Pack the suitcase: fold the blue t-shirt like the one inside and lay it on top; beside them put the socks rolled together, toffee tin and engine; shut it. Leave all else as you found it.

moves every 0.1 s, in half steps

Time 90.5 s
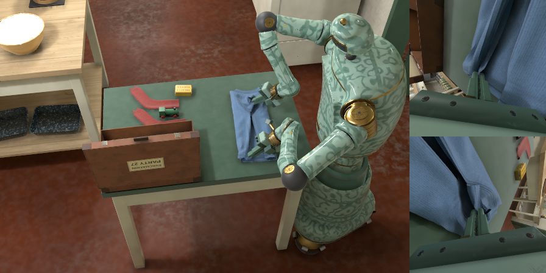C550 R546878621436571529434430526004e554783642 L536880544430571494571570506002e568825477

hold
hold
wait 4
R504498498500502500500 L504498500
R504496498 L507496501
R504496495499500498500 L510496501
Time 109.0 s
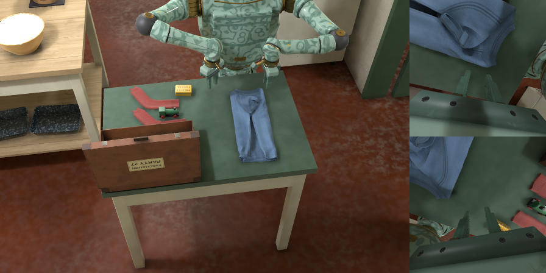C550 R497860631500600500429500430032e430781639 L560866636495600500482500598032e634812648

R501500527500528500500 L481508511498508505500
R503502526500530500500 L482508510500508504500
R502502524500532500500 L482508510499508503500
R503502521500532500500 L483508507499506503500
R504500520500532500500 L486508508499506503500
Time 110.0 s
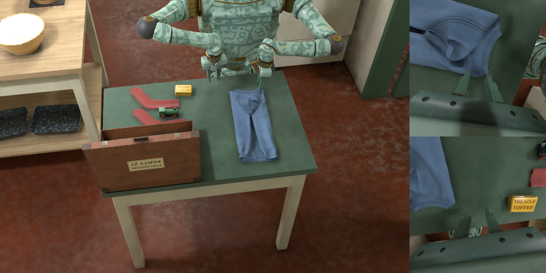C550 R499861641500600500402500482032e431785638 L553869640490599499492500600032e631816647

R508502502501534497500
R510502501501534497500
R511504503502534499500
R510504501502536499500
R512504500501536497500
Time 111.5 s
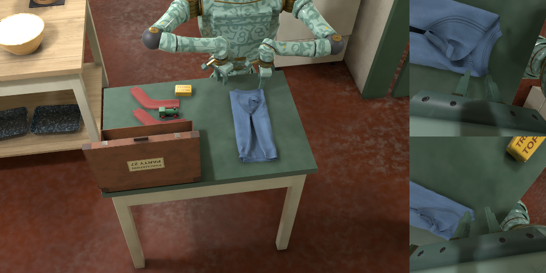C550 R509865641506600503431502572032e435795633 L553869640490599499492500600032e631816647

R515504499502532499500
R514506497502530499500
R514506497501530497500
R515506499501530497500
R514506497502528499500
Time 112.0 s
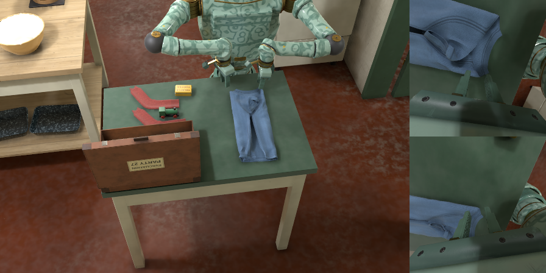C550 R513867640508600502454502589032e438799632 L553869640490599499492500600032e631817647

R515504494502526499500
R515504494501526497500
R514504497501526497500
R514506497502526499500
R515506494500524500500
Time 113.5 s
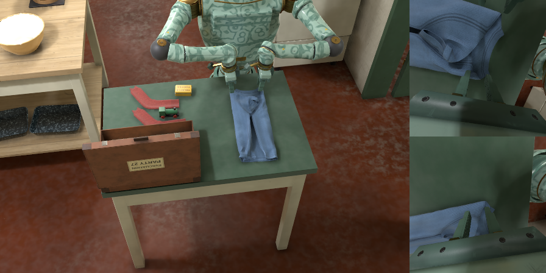C550 R520874637511599501492500600032e443806630 L553874639490599499492500600032e630819648

R505530502498498501500 L496530500
R505530502 L496530502
R505528502 L498526501
R503522501 L500520500
R501510502 L500510500
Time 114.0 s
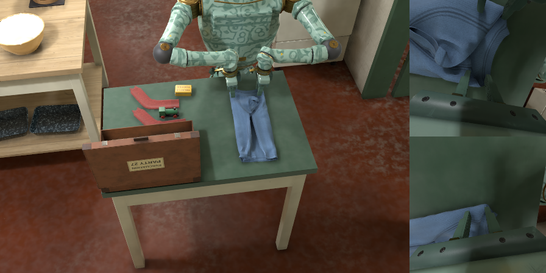C550 R521881637510599501492500600032e445811629 L552881639490599499492500600032e629824649

hold
hold
hold
R500502500 L498502501
R500508500 L498508501499500503500
R500510500 L498512501
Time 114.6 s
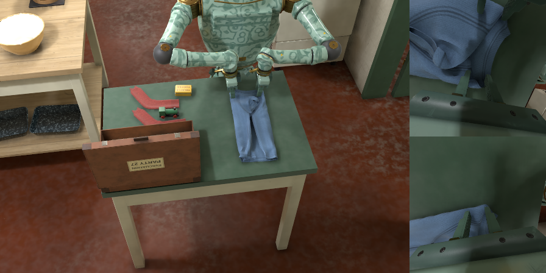C550 R521882637510599501492500600032e446812629 L552882639489599499492500600032e629826649

R502510499 L498512501
R500510500 L499510503
R500508500
R500506500
R500504500
L498504501
hold
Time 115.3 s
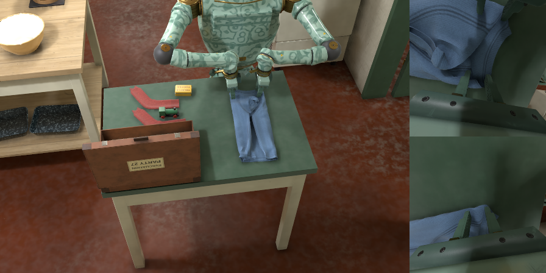C550 R521883637510599501492500600032e446812629 L551883639489599498492501600032e630826650

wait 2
R499504498502500499496 L498504501502500499494
L500504500
R500504496500500500493 L499504498501500502490
L500504496
R501504497500500500496 L500504496501500502490
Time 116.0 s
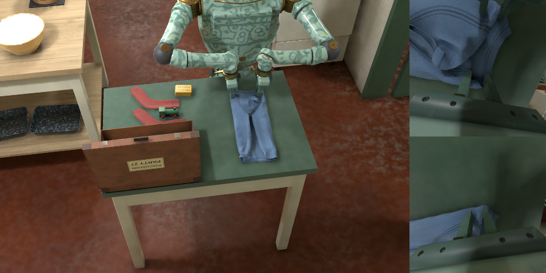C550 R521883636510599501492500600022e446812629 L552883639489599498492501600023e629826650

R500504496 L499504498502500499495
R500504496500500500495 L501504497502500499490
R502504495 L501504497
R500502496500500500496 L499504498501500502497
R500504496 L501504497
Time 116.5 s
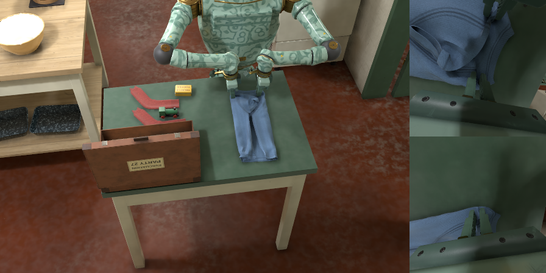C550 R521883635510599501492500600010e446812629 L551883637489599498492501600009e629826649

R500504496499500498497 L501504497502500499497
R502504495
R500504496500500500500 L501504497500500500495
R500504496 L500504496
hold
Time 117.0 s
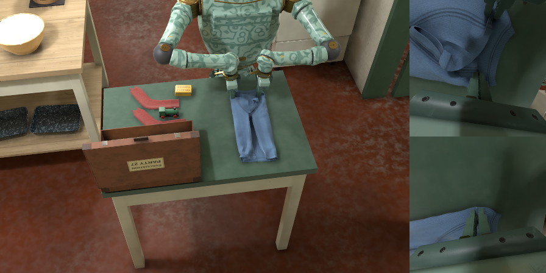C550 R521883634510599501492500600006e446812629 L552883637489599499492501600001e629826649

R501504497 L501506497
hold
L501504497
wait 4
R501506502500500500508 L501504502500500500512
R500506504500500500518 L501504506500500500522
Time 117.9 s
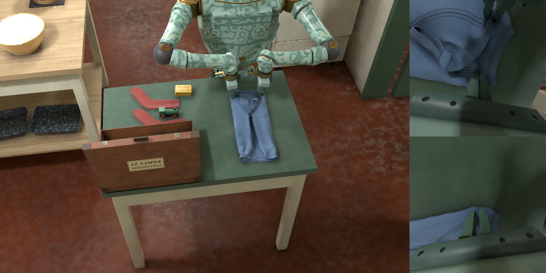C550 R521883634510599501492500600014e446813629 L552883637489599499492500600009e629826649

R499504507 L500504509
R499504510500500500510 L499504510500500500510
R498504513 L500504512
R499502510 L500504509
R500494509 L500496509
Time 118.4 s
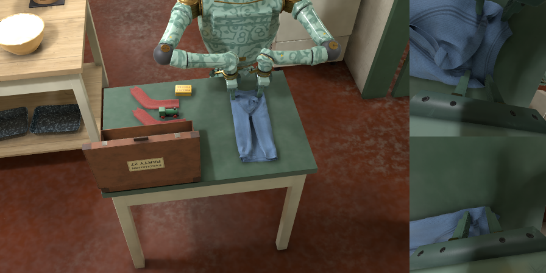C550 R521883636510599501492500600034e446813629 L551883639489599498492501600034e630826649

R499484507500500500504 L501486506502500499504
R500478504 L502480504
R499478503497500499505 L502478504499502498505
R501484506495500498500 L499484507496500497500
R503490514493500499503 L497490515493500499503
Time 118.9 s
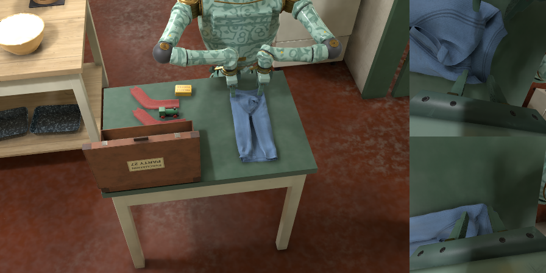C550 R521879637511599498492502600043e445810629 L552879640490599497492502600043e629823648

R502496517493500499500 L498494517491500500500
R502498517493500499500 L499498514493500499500
R501498511 L499500510
hold
hold
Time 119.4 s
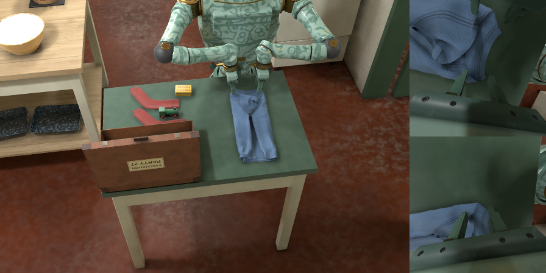C550 R522878640511599494492507599046e446810629 L551878643490599493492507599046e629823648

hold
R501506502 L500504500
R501516502 L501514502
R503524501 L503522505
R503526501 L503524505
R501520502 L502520504
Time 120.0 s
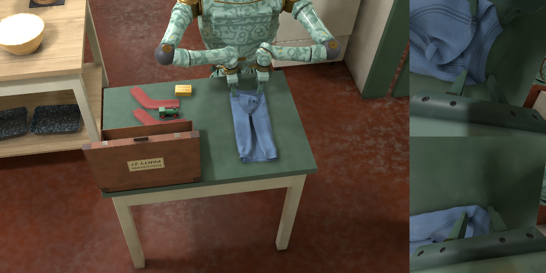C550 R522882640511599494492507599046e447813629 L552882643490599493492507599046e629826649

R499512503 L501512502
R500508500 L501508502
hold
R500506500
hold
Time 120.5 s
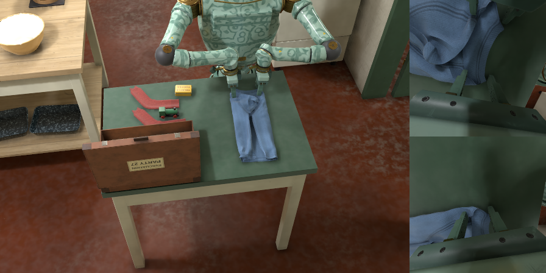C550 R522883641511599494492507599046e447814629 L552883644490599492492507599046e630826650

R500504500498500501500 L501504502
hold
hold
L501506502
R500504500500500500493 L502506499501500502493
R501504497 L501504497
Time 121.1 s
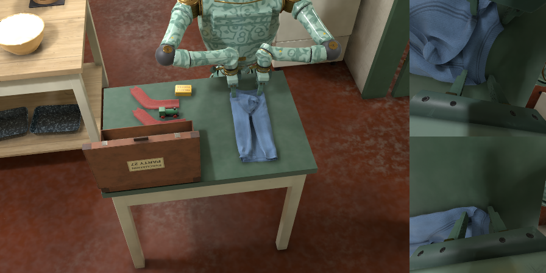C550 R522883640511599494492507599039e448814629 L552883643490599491492508599039e630826650

R500506496500500500490 L502504495502500499490
R501504493 L501506497502500499494
R500504496500500500492 L501506497502500499490
R501504493 L501504497
R500504496500500500495 L501504497503500501496
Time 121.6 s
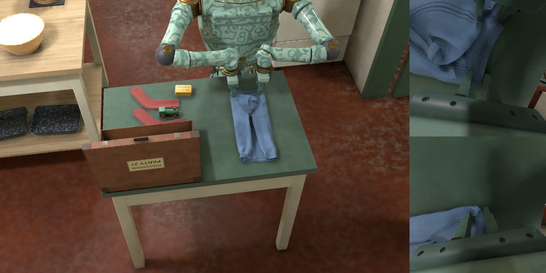C550 R522883639511599493492508599023e448814629 L552883642490599492492508599023e630826650

R500504496 L500504496
R500506496502500499493 L500506496500500500493
L500506496500500500500
R500504496501500502495 L501504497502500499494
R501504493 L501504493
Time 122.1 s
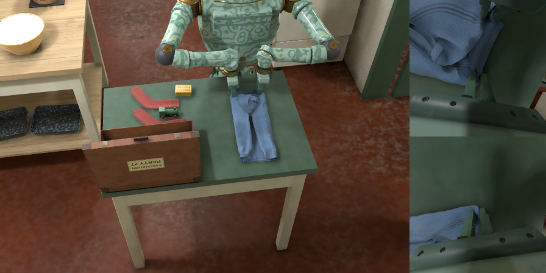C550 R523883638511599493492508599011e447813629 L552883641490599492492507599010e630826650

R500506496500500500496 L500506496501500502497
R499506494 L502504495
R499506494 L502504495
R500504491 L501506493502500499500
L500506496502500499495
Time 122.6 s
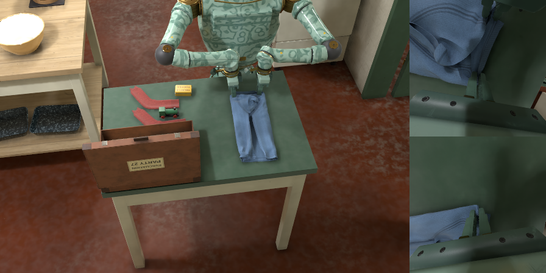C550 R523883637511599493492508599007e447813629 L552883639490599492492507599003e630826650

R500506496 L500504496
L501504497500500500500
hold
hold
L500506500
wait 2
R499498498503500501500 L500498500
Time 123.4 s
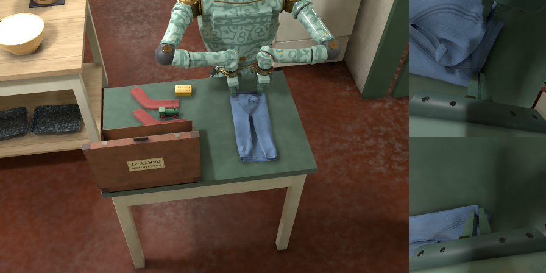C550 R523883637511599494492507599007e447813629 L552883639490599492492507599003e630826650

R499488498 L500490500503500501500
R499480498503500501500 L500480500
R498474501503500501500 L500472500503500501500
R498470501504500500500 L501470502504500500500
R498468501504500500500 L501468502504500500500
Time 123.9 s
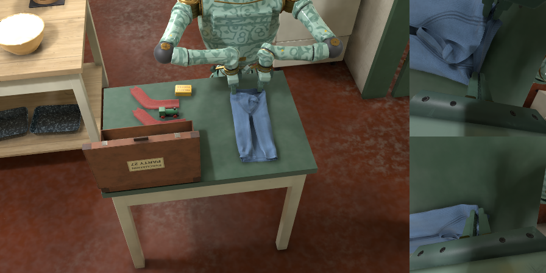C550 R522877636511599497492504600007e446810629 L552877639490599495492504600003e630822648

R498464501504500500500 L500464500504500500500
R499460503504502500500 L498460501504500500500
R499458503505502502500 L499458503506500499500
R498458501505500502500 L501456502
R500454500 L500454500503500501500
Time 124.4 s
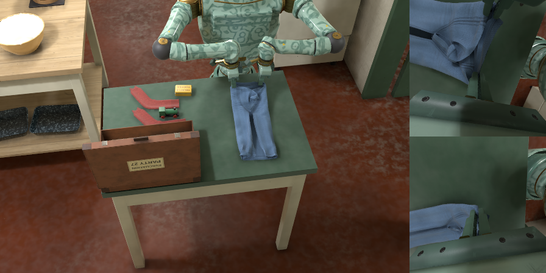C550 R522866636510599501492500600007e445805629 L552866639490599499492500600003e630813646

R500452500 L500454500
R498452501 L500452500
R498452501 L500450500
R498450501 L500450500
R500450500e499464503 L500450500
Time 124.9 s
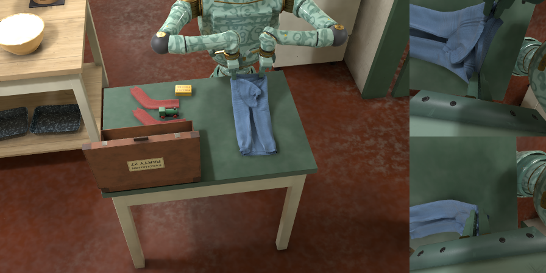C550 R522853636510599501492500600007e445797629 L552853639489599499492500600003e631803646

R500452500 L502450499
R500452500 L502452499e498470501
R499454498 L499454498
R499456498 L499456498
R500458500 L501458497
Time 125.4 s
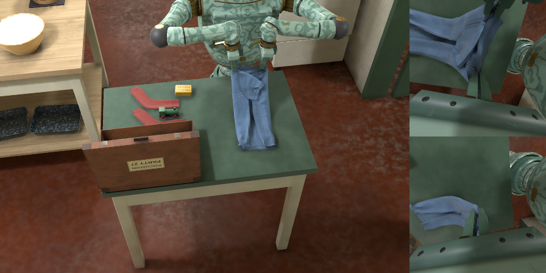C550 R522841636510599501492500600007e444789630 L552840639489599499492500600003e630794646

R500460500 L502460499
R501462497 L500462500
R499466498 L499466498
R500470500 L499470498
R500472500 L502472499
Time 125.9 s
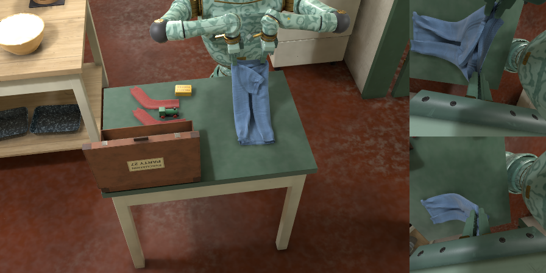C550 R522831635510599501492500600007e445784631 L552831638489599499492500600003e630786647

R502476499 L502476499
R500480500 L500480500
hold
hold
hold
R500498500
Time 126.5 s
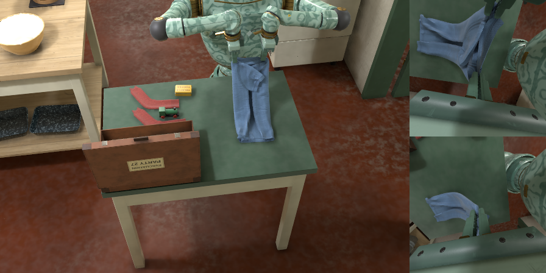C550 R522828635510599501492500600007e445781632 L553828638489599499492500600003e630783647

hold
hold
R501500502
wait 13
R499496507 L499496507
R499494514 L501494513
R498492522 L500490521
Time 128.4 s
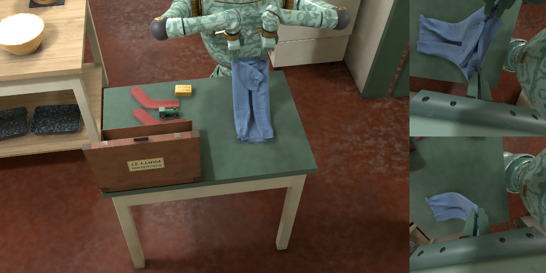C550 R522828636510599501492500600007e445781632 L553827639490599499492500600003e630783648

R497490524 L499490523
R497490527 L497488527
R497488531 L498488529
R498488533 L498488530
R498488530 L498488530
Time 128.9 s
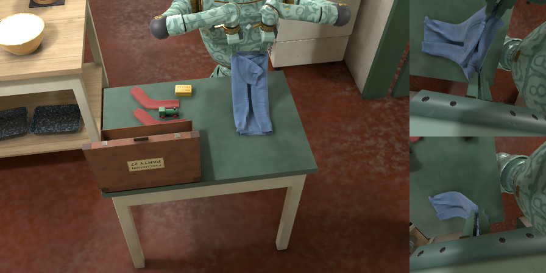C550 R521825644510599501492500600007e445780632 L552824646489599499492500600003e630779649

R498488529 L498488529
R497490527 L498490526502500499500e496492502
R498492522 L498492522
R500494516 L500494516
R499496510 L500496509
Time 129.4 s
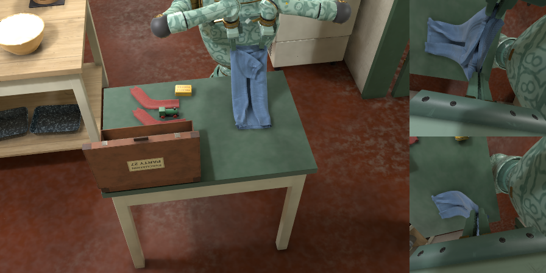C550 R521823650510599501492500600007e446778632 L552822652490599500492500600003e629776650

hold
hold
hold
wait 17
R501500502 L499500503
R500510500 L501510502
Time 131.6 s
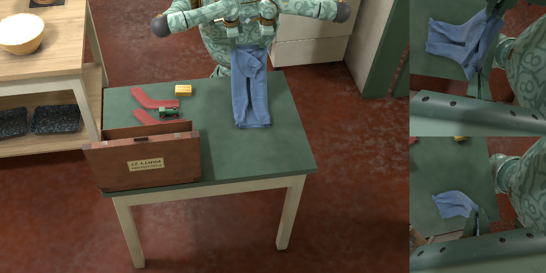C550 R521823650510599501492500600007e446778632 L552822653490599500492500600003e629776650

R500520500 L500520500
R501526497 L501526497
R501526497 L501526497
R500526496 L502526495
R501526493499500498500 L502526495
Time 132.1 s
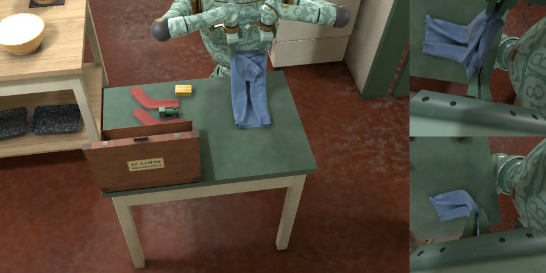C550 R521829649510599501492500600007e446782631 L552829651490599500492499600003e630781648

R501528490 L502526492
R501526490 L501526490497500499500
R500524488 L502524487
R501522486 L502522487
R502520483503500501500 L502520483503500501500
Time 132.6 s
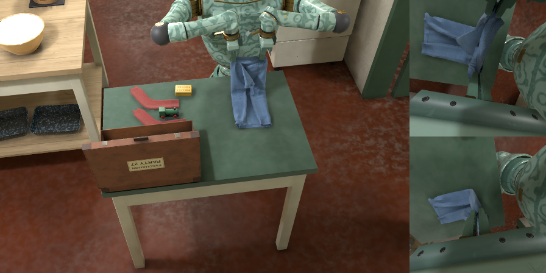C550 R521837645511599501492499600007e445787630 L552836648490599499492500600003e630786647

R502518478504500500500 L502518478505500502500
R502516474505500502500 L503516473507500501500
R503514469505500502500 L503514469507500501500
R503514464507500501500 L503514464507500501500
R502514462507500501500 L502514462505498502500e497526495
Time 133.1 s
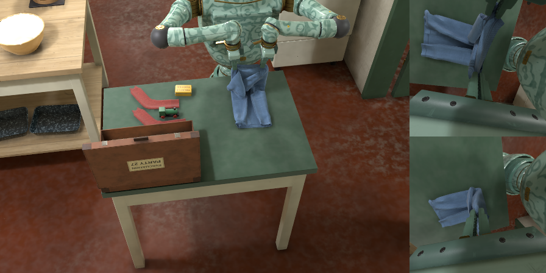C550 R522841637510599508492493599007e445790630 L553841639489599506492493599003e631792646

R502516462507500501500 L503516464507498501500
R503516464509500500500 L503516464509500500500
R503516464510500501500 L503516464510500501500
R501516465510500501500 L503516464510500501500
R503516464512500500500 L503518464512500500500
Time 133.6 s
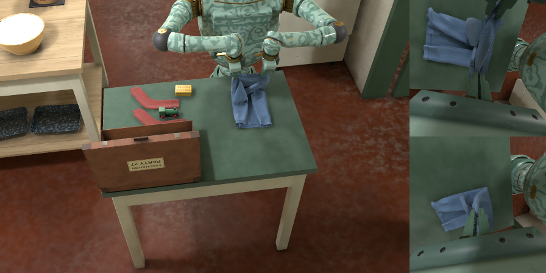C550 R523846627509598517492484598007e447793629 L554845629488598515492484598003e629798645

R503518464512500500500 L503518464512500500500
R503518464510500501500 L503518464510500501500
R504516466510500501500 L504518466510500501500
R502518467512500500500 L504518466510500501500
R502520467512500500500 L502520467512500500500
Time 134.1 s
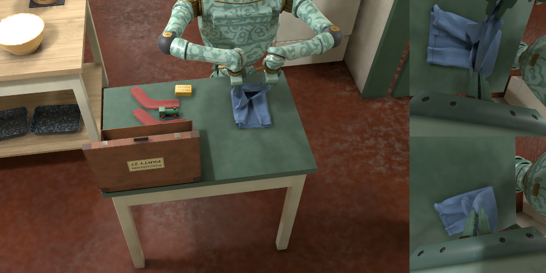C550 R524851617508596528492472596007e451796627 L555851619487596526492473596003e625802642

R502522467510500501500 L502522467512500500500
R503522469510500501500 L502522470509500500500
R502522471507502501500 L503522473507500501500
R502524474507500501500 L503524473507500501500
R502526474507500501500 L502524474509500500500
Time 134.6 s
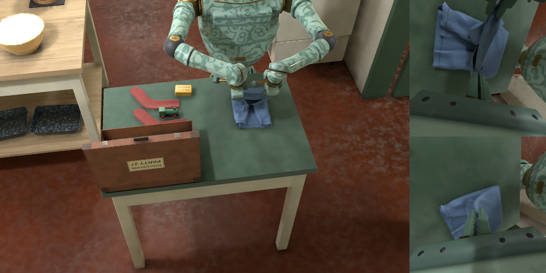C550 R524858609508593537492464593006e458799625 L555857611487593535493464593003e618806640

R503524476507500501500 L502526474509500500500
R501524477507500501500 L501526477507500501500
R501526477507500501500 L504524477507500501500
R504526477507500501500 L502524478507500501500
R502524478507500501500 L502524478507500501500
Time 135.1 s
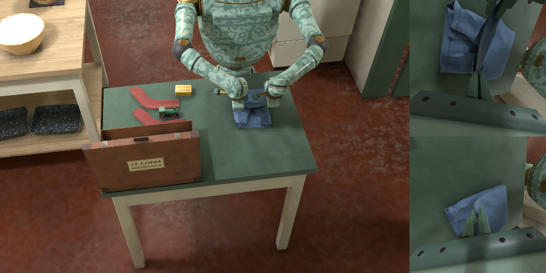C550 R525865602507590544492457590006e466803625 L556864605486589543493456590003e610811638

R501522481505500502500 L501524481
R502522483503500501500 L502522483502500499500
R503522485 L502522483502500499500
R501520486500500500500 L502522483
R501520486 L501520486
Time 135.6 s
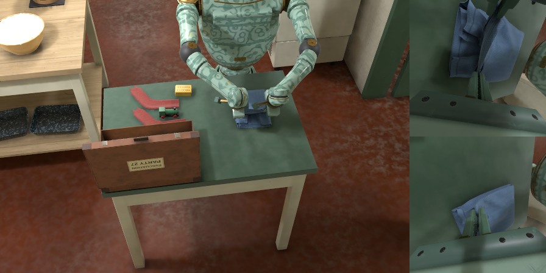C550 R525871597507588546492454589007e474807625 L556871600486588545493454589003e602814637

R501520486502500499500 L500518488500500500500
R500518488 L500518488
R501516490 L500516488
R501510493 L502508495500500500500
L500502500
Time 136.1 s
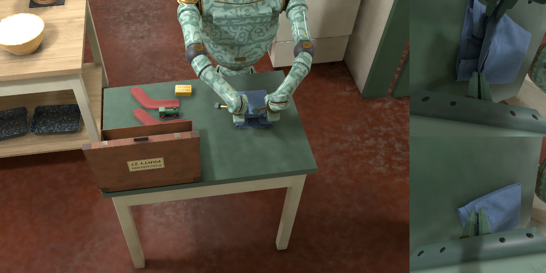C550 R526875594507588547492453588007e480810626 L557875597486588545493454588003e597816636

hold
hold
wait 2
R497500499 L500502500
R496502497499500503500 L498504496
R497506495 L497506495
